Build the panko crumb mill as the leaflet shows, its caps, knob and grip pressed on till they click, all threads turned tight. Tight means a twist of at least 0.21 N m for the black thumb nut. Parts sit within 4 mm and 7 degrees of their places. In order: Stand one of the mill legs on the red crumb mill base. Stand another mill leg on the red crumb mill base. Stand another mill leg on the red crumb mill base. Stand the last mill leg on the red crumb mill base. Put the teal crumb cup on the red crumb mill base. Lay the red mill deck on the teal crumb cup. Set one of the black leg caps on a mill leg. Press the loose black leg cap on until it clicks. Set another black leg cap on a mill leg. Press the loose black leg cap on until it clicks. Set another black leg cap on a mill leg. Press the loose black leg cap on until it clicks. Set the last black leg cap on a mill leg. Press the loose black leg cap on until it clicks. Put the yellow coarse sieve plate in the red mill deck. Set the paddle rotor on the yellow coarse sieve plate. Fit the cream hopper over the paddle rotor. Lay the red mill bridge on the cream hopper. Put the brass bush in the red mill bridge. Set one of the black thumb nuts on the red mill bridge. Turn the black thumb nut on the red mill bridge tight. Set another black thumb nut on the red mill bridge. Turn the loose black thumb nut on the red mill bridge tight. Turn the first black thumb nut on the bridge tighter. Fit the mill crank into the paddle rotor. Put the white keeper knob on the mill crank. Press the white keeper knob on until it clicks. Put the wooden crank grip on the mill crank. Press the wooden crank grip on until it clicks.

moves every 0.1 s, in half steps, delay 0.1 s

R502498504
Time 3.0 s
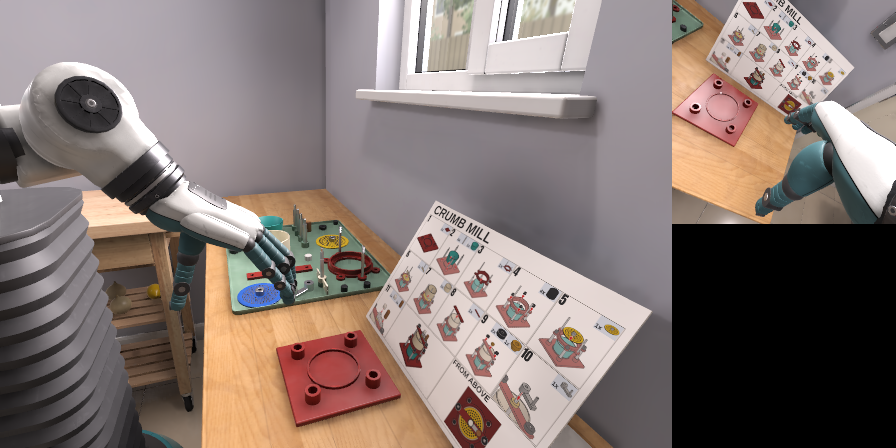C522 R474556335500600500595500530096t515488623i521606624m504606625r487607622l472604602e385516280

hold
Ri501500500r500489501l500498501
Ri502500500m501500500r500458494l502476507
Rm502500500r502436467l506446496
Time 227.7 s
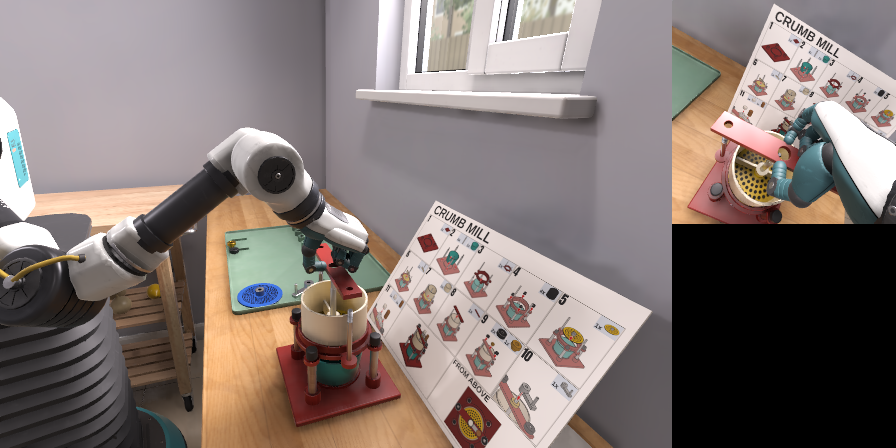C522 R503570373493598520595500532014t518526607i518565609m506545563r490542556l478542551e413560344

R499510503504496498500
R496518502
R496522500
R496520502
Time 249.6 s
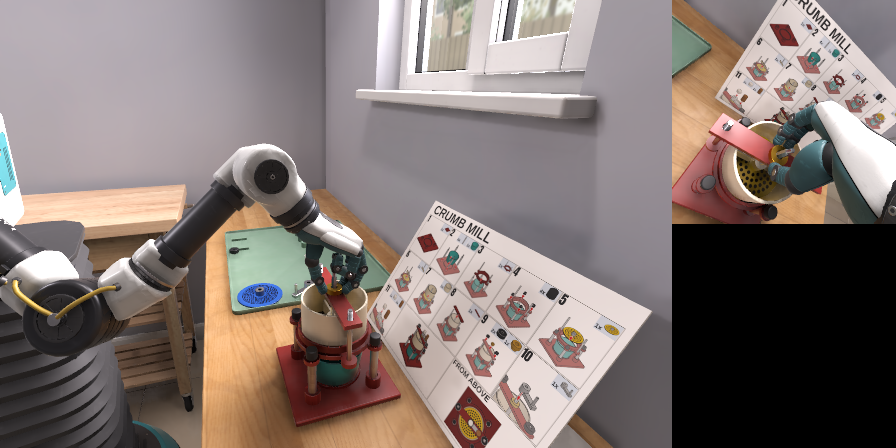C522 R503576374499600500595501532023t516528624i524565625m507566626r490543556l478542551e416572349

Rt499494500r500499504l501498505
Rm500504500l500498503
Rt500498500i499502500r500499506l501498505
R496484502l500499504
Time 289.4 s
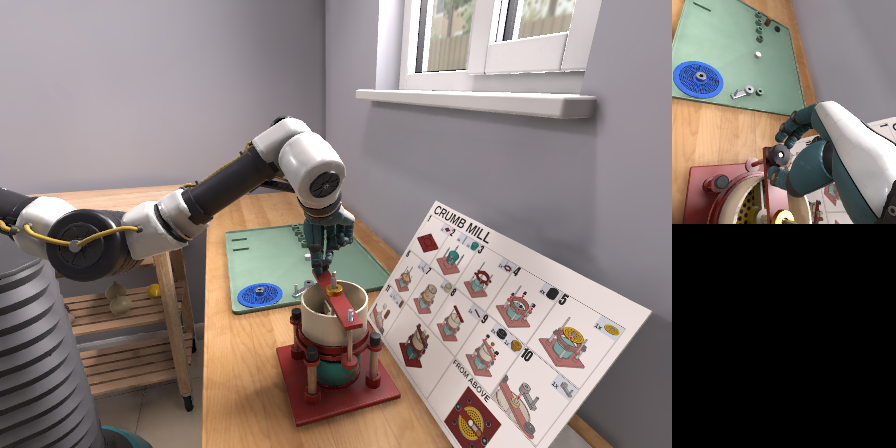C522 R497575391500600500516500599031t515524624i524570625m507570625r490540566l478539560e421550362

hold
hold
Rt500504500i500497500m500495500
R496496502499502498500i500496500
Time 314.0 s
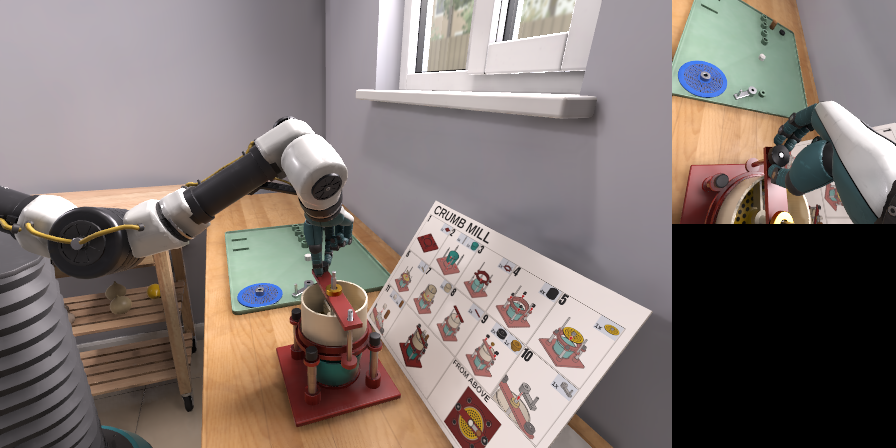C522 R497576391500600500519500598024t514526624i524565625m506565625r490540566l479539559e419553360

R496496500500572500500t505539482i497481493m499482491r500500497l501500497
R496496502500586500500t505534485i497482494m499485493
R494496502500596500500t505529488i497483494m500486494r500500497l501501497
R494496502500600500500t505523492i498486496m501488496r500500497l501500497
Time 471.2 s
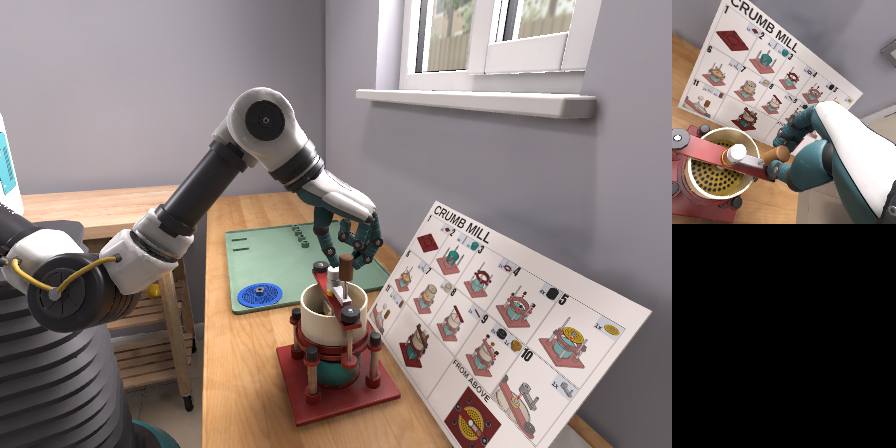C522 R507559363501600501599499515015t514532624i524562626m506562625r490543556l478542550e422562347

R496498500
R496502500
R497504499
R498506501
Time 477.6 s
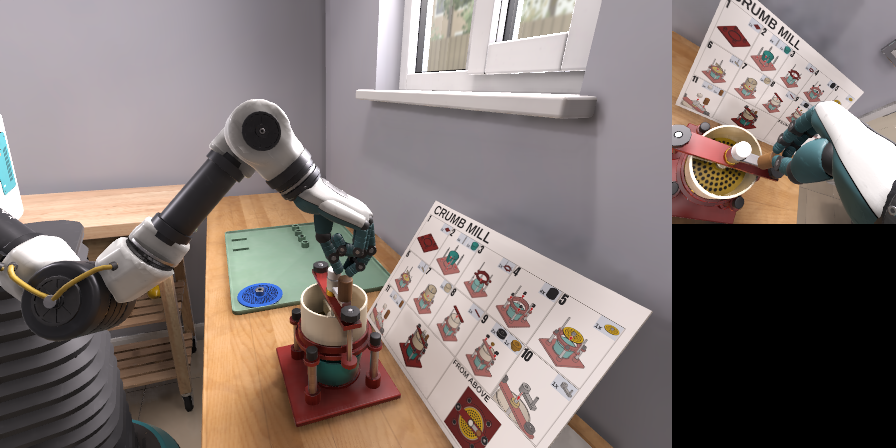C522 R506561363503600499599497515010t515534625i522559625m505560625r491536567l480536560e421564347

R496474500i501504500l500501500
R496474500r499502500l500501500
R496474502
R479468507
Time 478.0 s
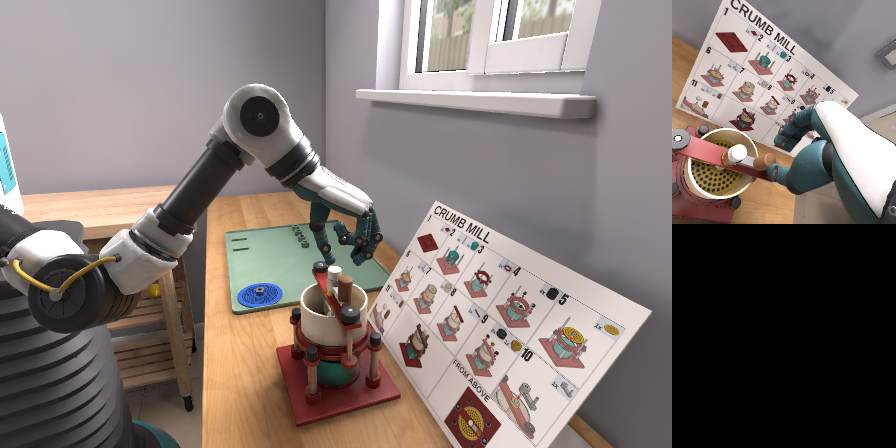C522 R506557363503600499599497515024t515527624i524566626m506566625r490539566l479538560e423562348

R447458513l500501499
R417456520
R403464523
R410476523
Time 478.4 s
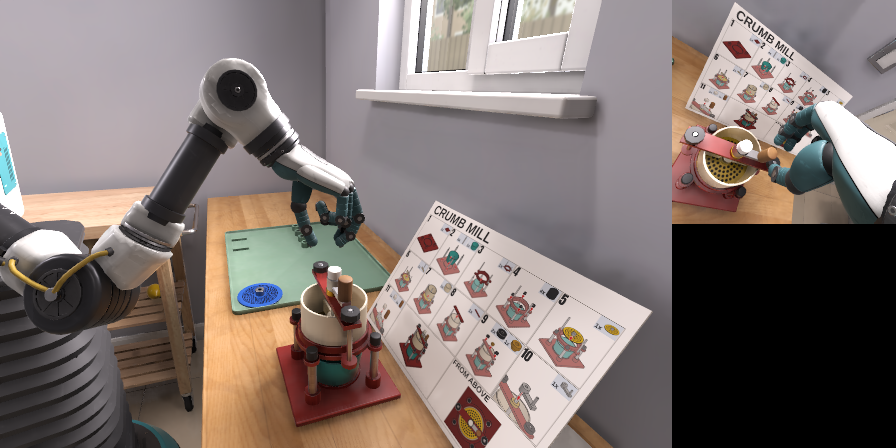C522 R495549366504600499599496514024t515527625i524566626m506566625r490540566l479539559e420563343

R427484517
R453490511
R477494507
hold
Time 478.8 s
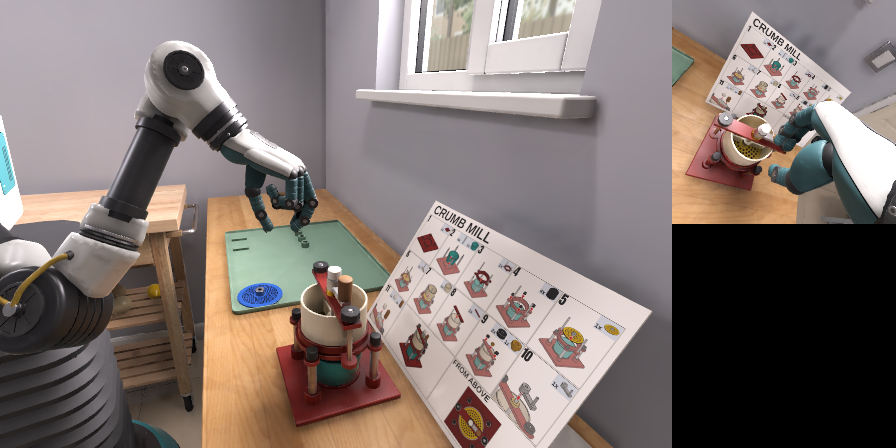C522 R482547369504600499599496514024t515527625i524566626m506566625r490540566l479539559e417563337

hold
hold
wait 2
R498494501
hold
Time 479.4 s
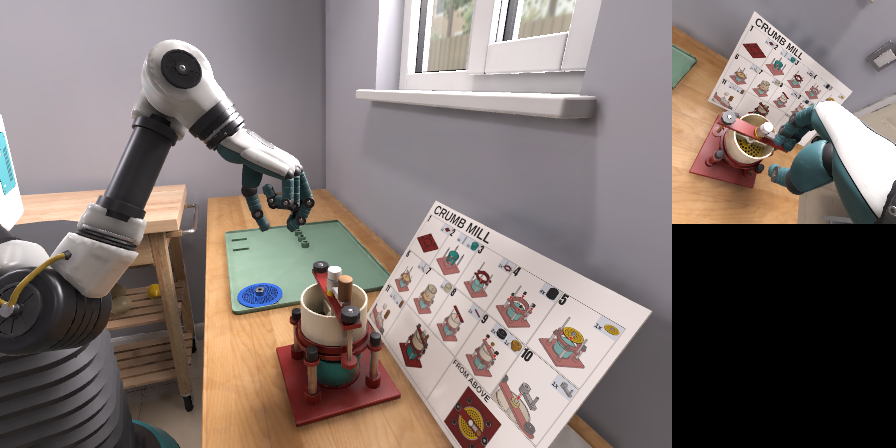C522 R482547369503600499599497515024t515527625i524566626m506566625r490540566l479539559e418563337

R498494501
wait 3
Rt500499500i500502500
Rt500491501i500512502m500506501r500500504l500499501
Rt500477502i499525502m500520503r500502525l502497513
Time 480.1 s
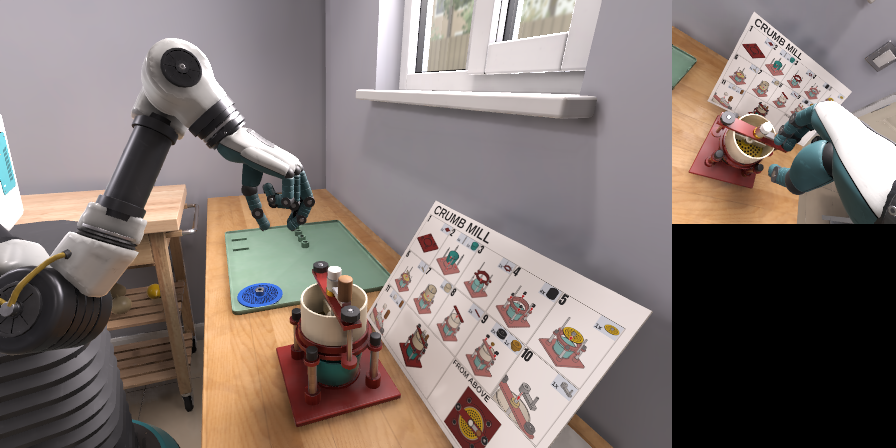C522 R482547369503600499599497515028t515525625i524569626m506567625r490540567l479539560e418562337

Rt500467500i498531500m499528502r498527550l499509538
Rt500469497i498528496m498531499r497553551l494541547
Rm498523497r496564530l491562531
Ri499508498r500540508l494556507
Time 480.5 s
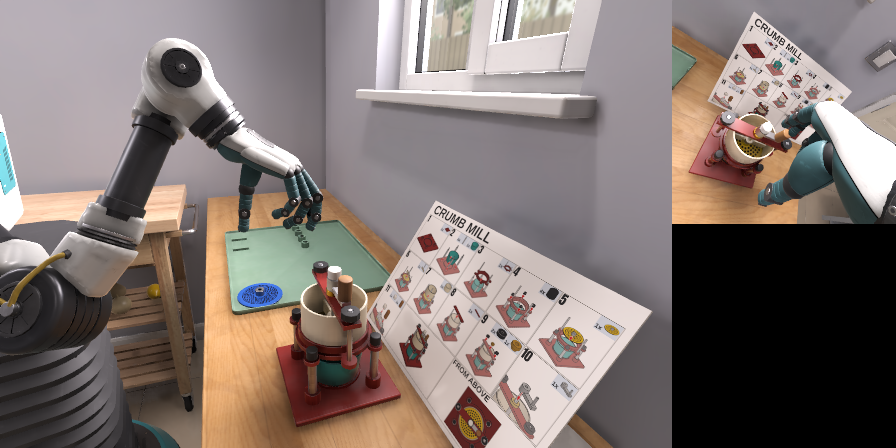C522 R482547369503600499599497515096t515491624i522603625m504601626r487585624l474572609e418562337

Rr501519498
Rr501508498l500512495
hold
hold
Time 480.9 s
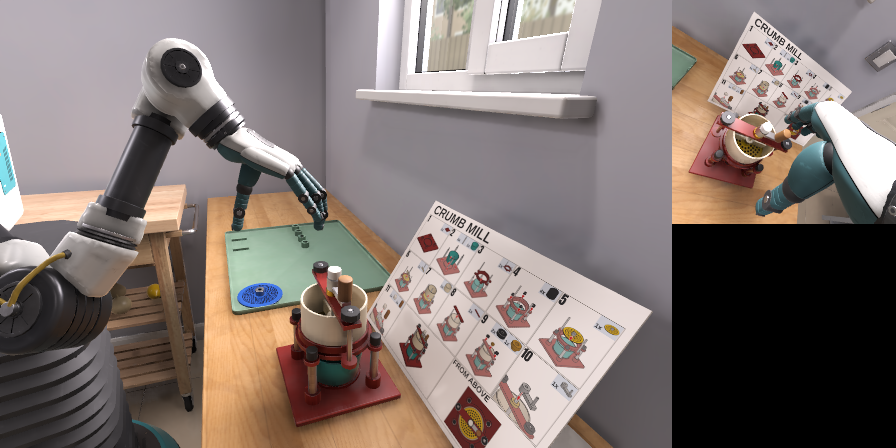C522 R482547369503600499599497515096t515488623i521606624m504606625r487606621l472603603e418562337

Rr500501500
hold
hold
hold
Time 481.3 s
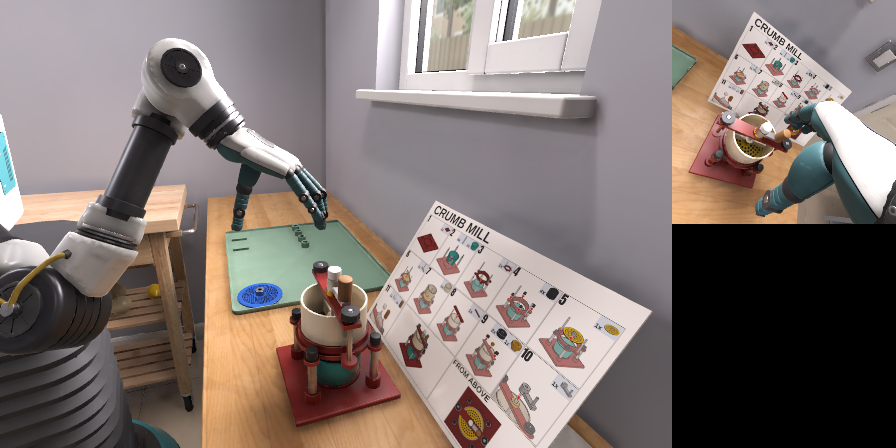C522 R482547369503600499599497515096t515488623i521606624m504606625r487607621l472604603e418563337

hold
hold
hold
hold
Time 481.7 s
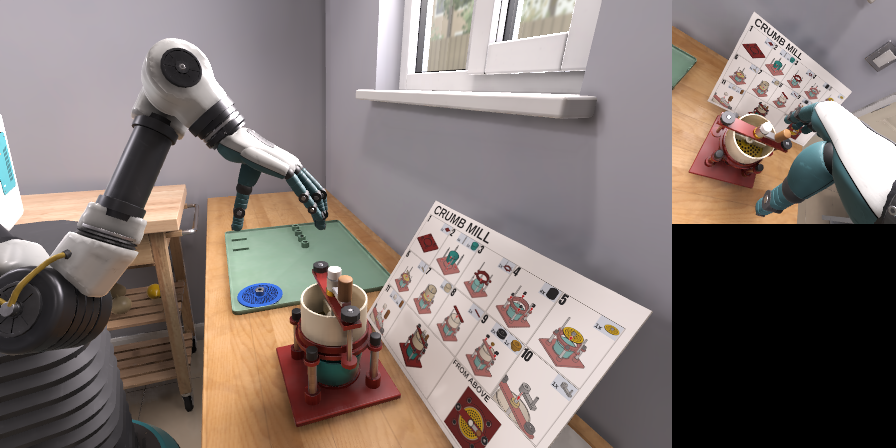C522 R482547369503600499599497515096t515488623i521606624m504606625r487607621l472604603e418563337

done
